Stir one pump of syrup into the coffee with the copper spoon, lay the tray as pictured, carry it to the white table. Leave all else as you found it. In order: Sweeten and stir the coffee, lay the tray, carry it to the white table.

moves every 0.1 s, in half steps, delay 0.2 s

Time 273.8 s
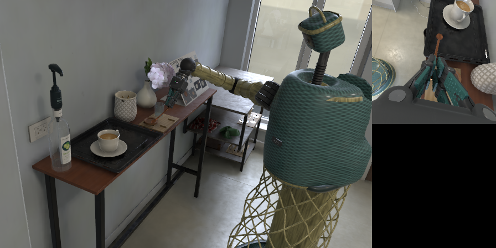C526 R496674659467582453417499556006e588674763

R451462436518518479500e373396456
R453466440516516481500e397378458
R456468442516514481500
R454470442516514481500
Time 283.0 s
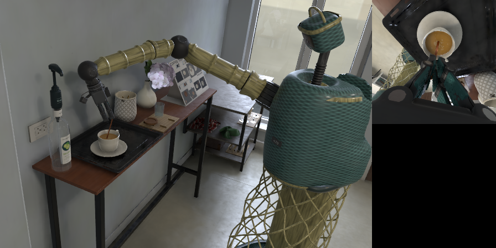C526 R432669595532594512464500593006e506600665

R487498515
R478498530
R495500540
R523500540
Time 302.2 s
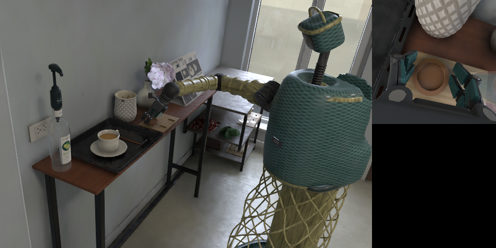C526 R471706677450584522540500592079e574672758

hold
R508480497
R511464491500502500500
R500460472500512500500
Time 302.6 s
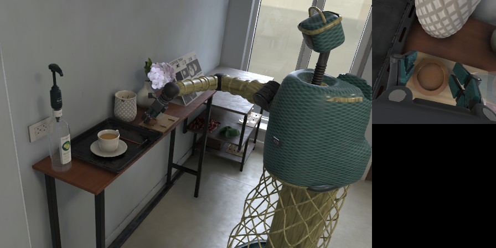C526 R471705677450584522540500592079e574672758

R482466454502524500500
R470478447502528498500
R470492453500528498500
R471494456500528500500
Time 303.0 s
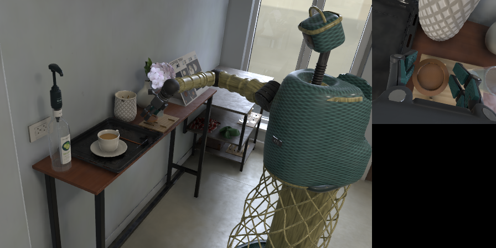C526 R470698670453584528551500586079e559654754

R468494453500528500500
R464496449498530500500e420388421
R460498449498532500500e424410416
R456498452500534500500e425420406
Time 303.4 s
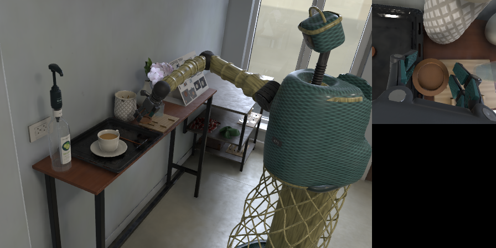C526 R462697660460583538568500573079e542627740

R453500458500536500500e433438408
R450504468500536500500
R447508480498536500500
R444510492498536500500
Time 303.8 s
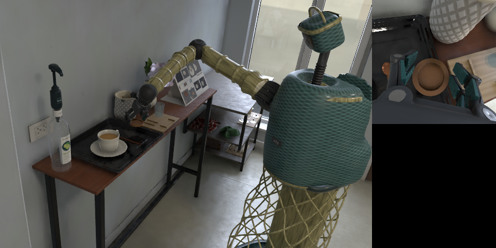C526 R452697651472584547585500552079e526613720

R444512498500536500500
R444514498502536502500
R446512496502536502500
R450510498500532502500
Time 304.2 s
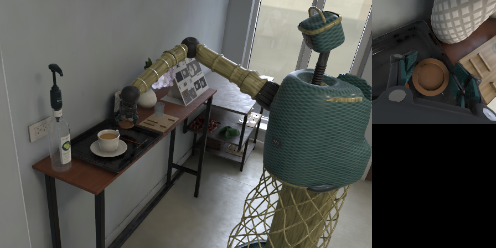C526 R440700649486584553596499527079e517610705

R460508499500524502500
R474504500500516502500
R488500497500508500500
R498498498500504500500
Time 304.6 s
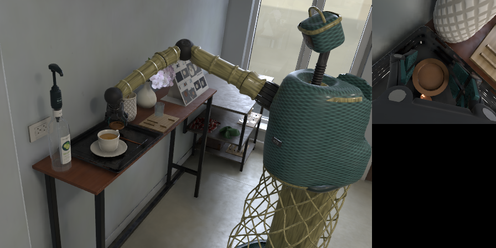C526 R430703648498584555600500505079e512611695

hold
hold
R501514508
R501530514
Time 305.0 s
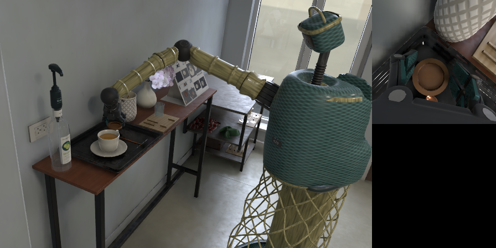C526 R429702648499584555600500502079e511612694

R501534514
R501526510500500500513
R502514504
hold
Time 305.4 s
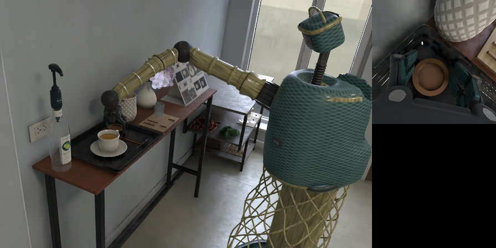C526 R429708651499584555600500502079e511614695

hold
hold
hold
R502480496
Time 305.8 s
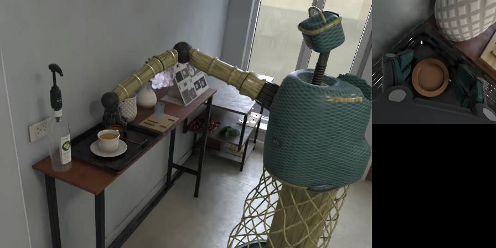C526 R429710651499584555600500502092e511614695

R504458496
R518440497500498500500
R536436503500494500500
R563444511500492500500
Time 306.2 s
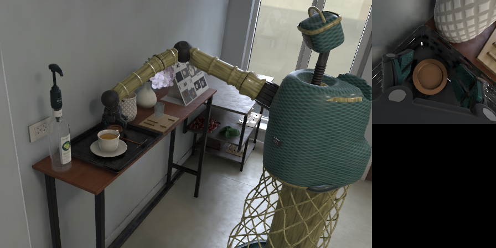C526 R429704651499584555600500502092e513611697

R587458521502490500500e546498580
R596468530502488500500
R595474536502490500500
R593476546502490498500
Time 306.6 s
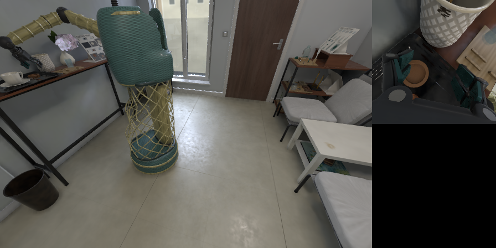C537 R172581586489584554598501520092e244497653

R576480559504490499500
R548490539e533514553
R518498514e513478508
Re501456484
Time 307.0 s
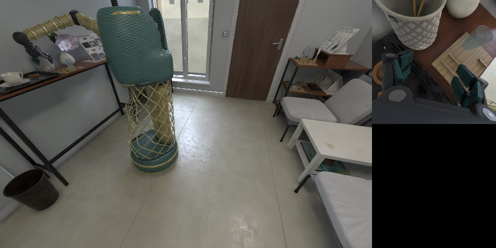C537 R189576597484583553596501528092e254503671

Re501454482
R505496497e504448480
R506496499500500500500e506448481
R502498498e506446477
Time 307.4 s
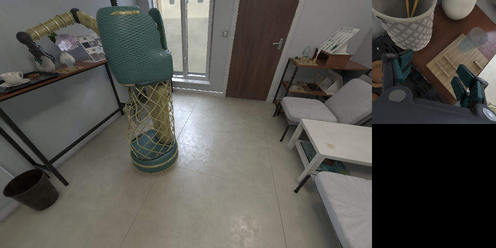C537 R190576598484583554596500527092e255493667

Re507446475
Re507444471
Re506442467
Re507440463
